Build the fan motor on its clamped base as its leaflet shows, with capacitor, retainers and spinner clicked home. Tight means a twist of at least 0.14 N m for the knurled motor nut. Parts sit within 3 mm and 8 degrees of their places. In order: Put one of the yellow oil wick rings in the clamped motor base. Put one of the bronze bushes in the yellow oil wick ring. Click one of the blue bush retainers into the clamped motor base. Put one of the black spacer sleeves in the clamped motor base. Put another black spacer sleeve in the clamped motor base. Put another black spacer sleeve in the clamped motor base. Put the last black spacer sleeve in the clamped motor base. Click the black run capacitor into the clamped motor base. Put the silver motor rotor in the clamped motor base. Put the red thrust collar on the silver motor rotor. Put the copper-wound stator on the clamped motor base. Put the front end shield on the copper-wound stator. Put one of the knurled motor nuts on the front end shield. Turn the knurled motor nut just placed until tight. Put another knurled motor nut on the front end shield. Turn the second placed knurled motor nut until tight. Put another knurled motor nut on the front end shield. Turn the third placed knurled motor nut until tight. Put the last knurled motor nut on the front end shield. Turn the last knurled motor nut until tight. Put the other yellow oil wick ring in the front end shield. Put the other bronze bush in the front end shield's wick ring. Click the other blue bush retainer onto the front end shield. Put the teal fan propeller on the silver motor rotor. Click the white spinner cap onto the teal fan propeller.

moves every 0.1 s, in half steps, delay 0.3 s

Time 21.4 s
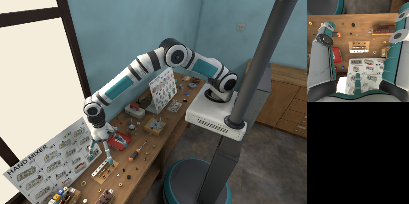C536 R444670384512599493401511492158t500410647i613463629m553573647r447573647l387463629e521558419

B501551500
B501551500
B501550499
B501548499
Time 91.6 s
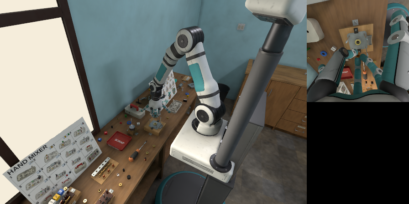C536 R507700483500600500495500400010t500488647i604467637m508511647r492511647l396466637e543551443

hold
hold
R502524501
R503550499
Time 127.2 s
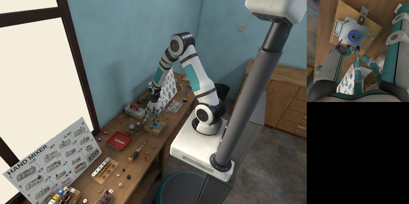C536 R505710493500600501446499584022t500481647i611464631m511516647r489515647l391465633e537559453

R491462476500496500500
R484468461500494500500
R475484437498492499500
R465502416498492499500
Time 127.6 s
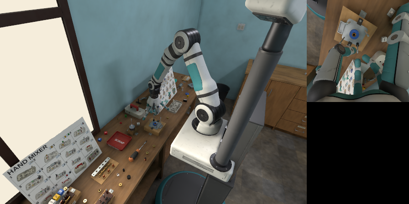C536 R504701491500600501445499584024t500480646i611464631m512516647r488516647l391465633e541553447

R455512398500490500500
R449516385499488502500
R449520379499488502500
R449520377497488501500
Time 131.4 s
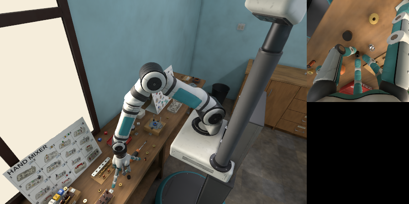C536 R458731391500600500420500560024t500480647i611464631m512516647r488516647l392465633e501576398

Rt500506500m497496500r503496500
Rt500506500m496496500r504495500
Rt500502499m498498499r502498499
Rt500504497i500501500m498497497r503497497l498499498
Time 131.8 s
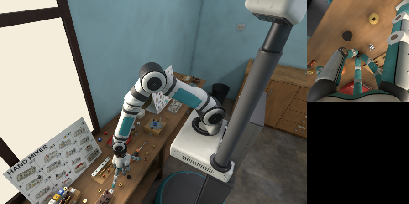C536 R458731391500600500420500560012t500487647i611464631m509512647r491512647l391465633e501576398

Ri498501502l499500499
Ri498501502l501500500
Ri498500501r502497498
hold
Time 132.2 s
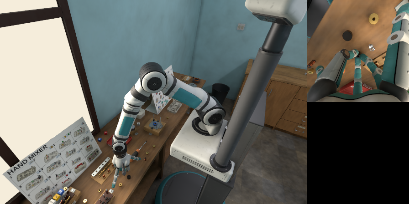C536 R458731391500600500420500560009t500489648i610464631m508511647r492510648l392465633e501575398

Ri499500501l498499498
R504490501i496501503
R504482501
R502476501i498501501
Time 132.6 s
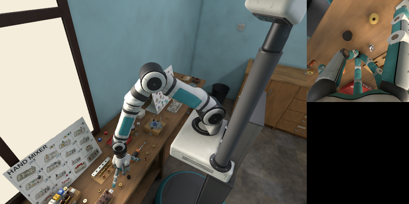C536 R458731391500600500420500560009t500489647i607465634m508511647r492510647l396466637e501576398

R502472501i498501501
R502464501
R502456501
R502442501
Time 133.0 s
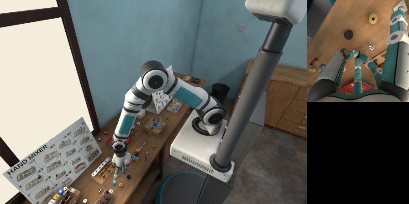C536 R458728391500600500420500560009t500489647i603466637m508511647r492510647l397466638e503573398

R505430504
R519422525500496500500
R535422552500490500500
R553448580501488498500
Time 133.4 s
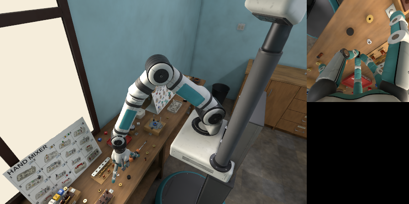C536 R458718391500600500420500560009t500489647i602467637m508510647r492510647l397466638e508566399

R565478599501488498500
R567492608500486500500
R568496608500484500500
R571496607501484498500i499500501m498498499
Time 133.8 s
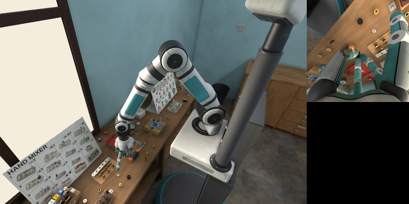C536 R465703402500600500417500555009t500489647i602467638m508510647r492510647l397466638e521555406

R571496607503486499500
R570496609503486499500
R568496608502486501500
R568496608502486501500
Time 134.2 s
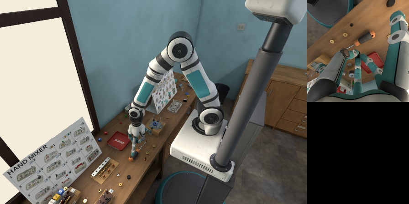C536 R480702425500600499411500545009t500489647i602467638m508511647r492510647l397466638e529550417

R568496608503486499500
R567496601503488499500
R559496592503490499500
R547498573
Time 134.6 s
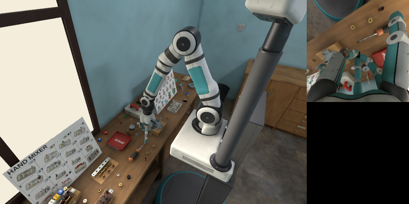C536 R495701449499600499407499536009t500490647i601467638m508511647r492510647l397466638e537548428

R533500552501496498500
R518500527
hold
R502498501
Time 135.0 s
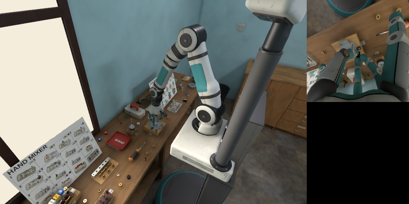C536 R508700469499600499404499529009t500490647i601467638m508511647r492510647l397466638e544548436

hold
R502498501502500501500
R502500501
R500504500
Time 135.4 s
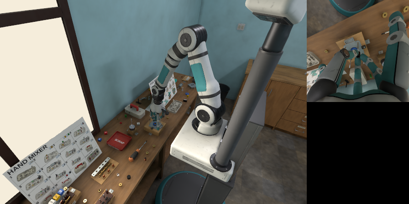C536 R510700472500600499404500528009t500490647i601467638m508511647r492510647l397466638e544548438

R500508500
R502512501
R502514501
R503514499
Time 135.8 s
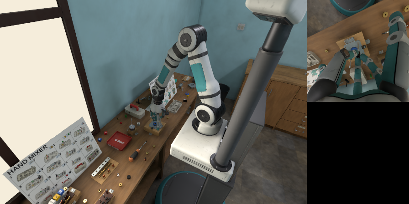C536 R510701472500600500404500528009t500490647i601467638m508511647r492510647l397466638e544548438

R503522499
R502534501
R502538501
R502538501
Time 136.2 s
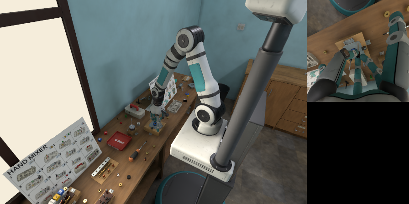C536 R510704472500600500404500528009t500490647i601467638m508511647r492510647l397466638e542550440

R503538499
R503536499
R500530500
R502520501t500503498m498499499r502498498l497499498
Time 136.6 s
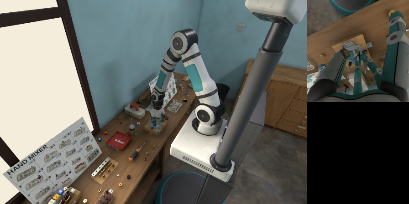C536 R510712472500600500404500528009t500489647i601467638m508511647r492510647l397466638e536555446

R503510499t500501500m499500500r501500500l499500499
Rt500499500m500501500r500501500l499500500
Rm501501500l501500501
Rr499501500
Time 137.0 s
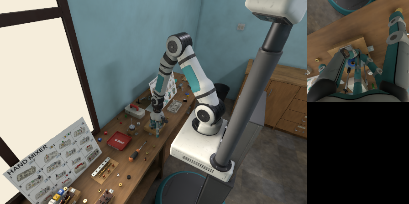C536 R510719472500600500404500528009t500489647i601467638m508511647r492510647l397466638e532560450

Rt500499500m501501500
Rt500497500m502503500r498503500
Rt500492500i504499497m504505500r496505500l497499498
Ri507498494m503504500r497504500l494498495
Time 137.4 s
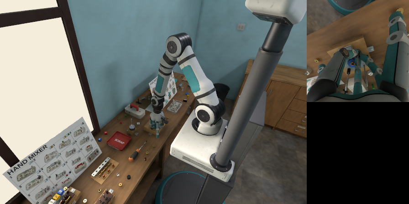C536 R510720472500600500404500528011t500488647i601467638m509512647r491512647l397466637e532560450

Ri509497493m501502500r499502500l494499495
Ri507498494l493498494
Ri505499496l494498494
Ri503499498l496499497
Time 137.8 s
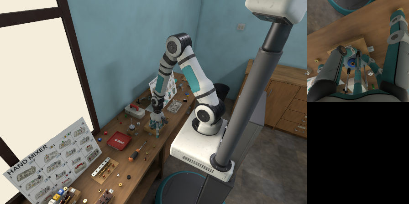C536 R510720472500600500404500528022t500481647i604466636m512516647r489515647l395465636e532560450

Rl496499496
hold
Rl498499498
Ri502499498
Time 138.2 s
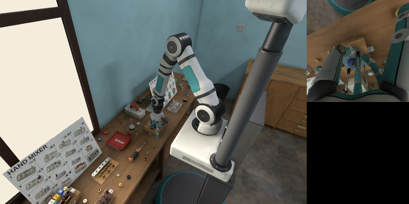C536 R510720472500600500404500528024t500480647i612464630m512516647r489516647l390464632e532560450

R502496501
R502484501
R502468501i500500499
R503454499
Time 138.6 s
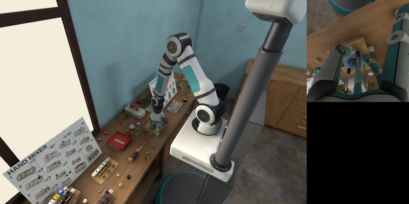C536 R510720472500600500404500528024t500480647i611464631m512516647r489516647l387463629e532560450

R503446499r499501500
R501438503
R504432506498496499500i500500501
R509430518498484499500
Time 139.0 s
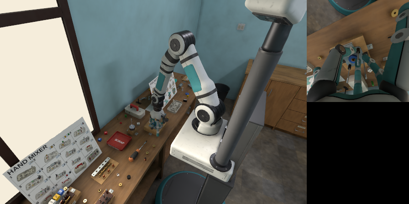C536 R510713472500600500404500528024t500480647i612463630m512516647r489516647l387463629e536555447

R515430535500472500500i500500501
R527434562500460500500
R540440588500452500500
R545446602501446498500i501500499
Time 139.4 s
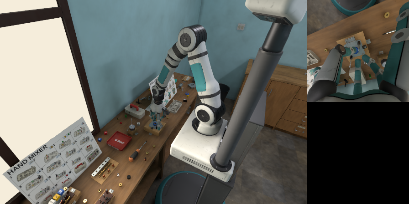C536 R511699474500600500403500522025t500480647i613463629m512516647r488517647l387463629e546547438

R546448607501440498500
R546450607501436498500
R545450609502436501500
R546450607502436501500
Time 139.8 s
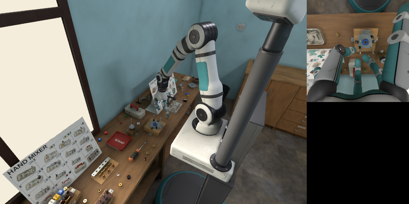C536 R518685492499600500401499487025t500480647i611464631m512516647r488517647l387463629e555545437

R548450607501434498500
R548450607501434498500
R546452607503436499500
R546450605502440501500
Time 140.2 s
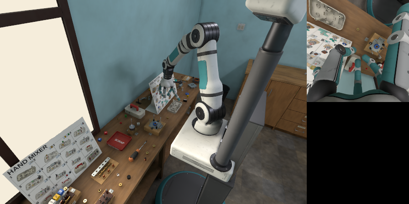C536 R529674516499600500419499441025t500480647i611464631m512516647r488517647l387463629e559546443

R544450604502446501500
R542452599503452499500
R540458588503460499500
R532466568500472500500
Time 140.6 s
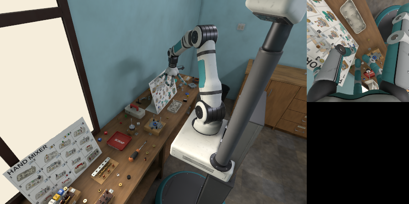C536 R539663540499600499457499410025t500480647i611464631m512516647r488517647l387463629e561551454

R522476548500482500500
R511486523502490501500
hold
hold
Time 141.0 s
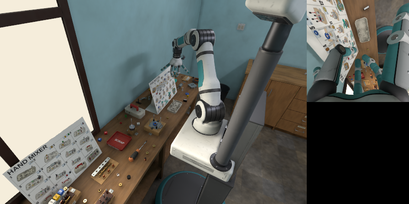C536 R547654560500600499486499401025t500480647i611464631m512516647r488517647l387463629e564558465

hold
hold
R501498498
B500498500
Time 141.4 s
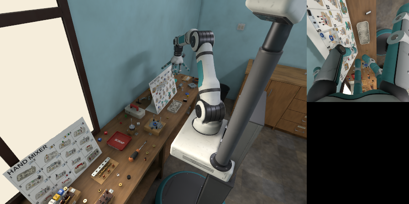C536 R549652563499600500490500400025t500480647i611464631m512516647r488517647l387463629e564560467

B500494500
B500488500
B500481500
B501475500
B501469500
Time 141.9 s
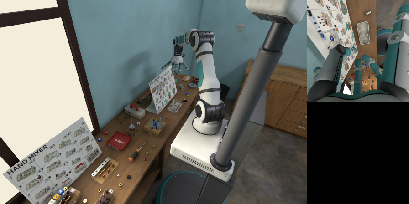C536 R549652564500600500490500400025t500480647i611464631m512516647r488517647l387463629e565560468

B501463499
B500458499
B501453500
B501449500
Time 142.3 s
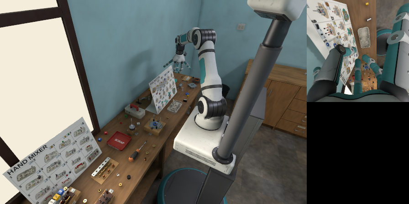C536 R554652573500600500490500400025t500480647i611464631m512516647r488517647l387463629e570560477

B501445499
B501442499
B501439500
B501437500
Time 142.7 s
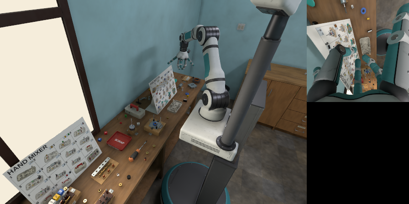C536 R565652591500600500490500401025t500480647i611464631m512516647r488517647l387463629e580560495

B501435499
B501434499
B501434499
B501434499
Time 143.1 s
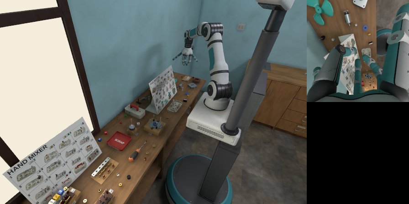C536 R579652614499600500490500401025t500480647i611464631m512516647r488517647l387463629e594560518

B501435500
B502437500
B501439499
B501441499
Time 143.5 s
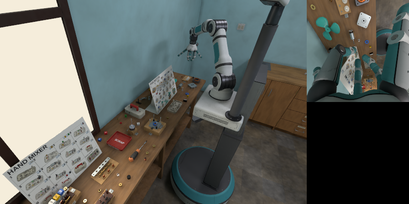C536 R595653640499600500490500401025t500480647i611464631m512516647r488517647l387463629e609560544

B501445500
B501449500
B501454499
B501459499
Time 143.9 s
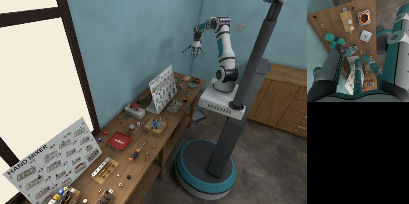C536 R609653664499600500489500401025t500480647i611464631m512516647r488517647l387463629e623560568

B500464500
B500469500
B501475500
B501481500
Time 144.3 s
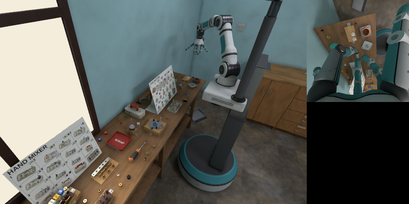C536 R619653682499600500489500401025t500480647i611464631m512516647r488517647l387463629e634560586

B500488500
B500495500
hold
hold
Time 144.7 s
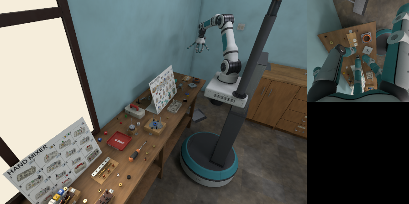C536 R625653692499600500489500401025t500480647i611464631m512516647r488517647l387463629e640560596

hold
hold
R501520498
R499542496
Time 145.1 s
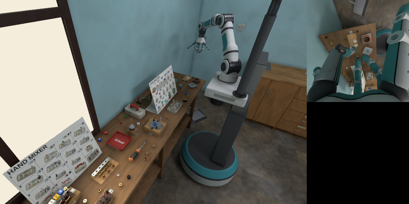C536 R626652693499600500489500401025t500480647i611464631m512516647r488517647l387463629e640560597

R499568497
R498588499
R499606497
R499612497
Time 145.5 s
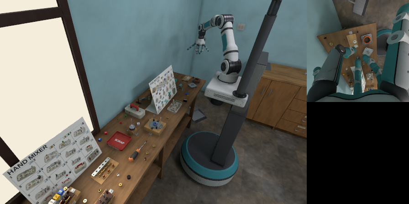C536 R626658693499600500489500401025t500480647i611464631m512516647r488517647l387463629e640561598

R499614497
R499614497
R499608496
R499596496
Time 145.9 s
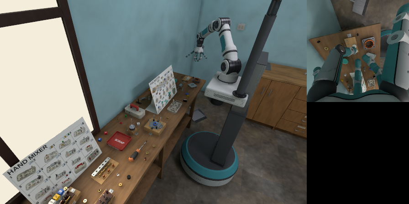C536 R625680694500600499489499401025t500480647i611464631m512516647r488517647l387463629e639569605

R501572498
R501550498
R501524496
hold
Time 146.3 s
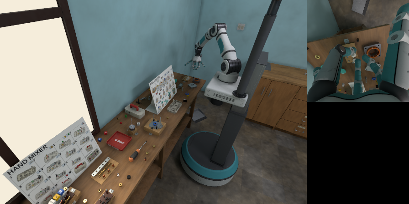C536 R625705693500600499489499401025t500480647i611464631m512516647r488517647l387463629e637580614

hold
R501498498
hold
R501508498
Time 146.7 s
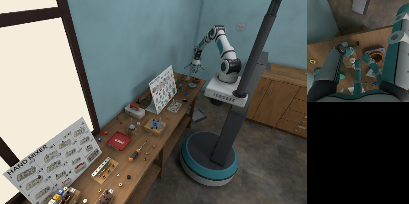C536 R625712693499600500489500401025t500480647i611464631m512516647r488517647l387463629e637584616

R501526498
R501542498
R499546497
R499544496
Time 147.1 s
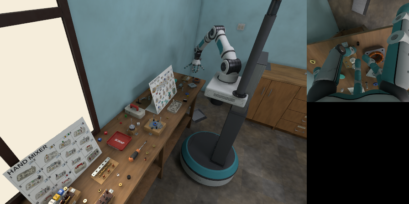C536 R625713693499600500489500401025t500480647i611464631m512516647r488517647l387463629e637585616

R501536496
R503528499
R501524498
R501518498
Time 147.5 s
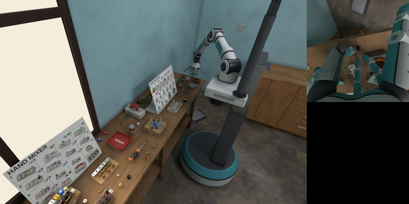C536 R625723693499600499489499401025t500480647i611464631m512516647r488517647l387463629e636591619

R501514498
R501508498
hold
hold
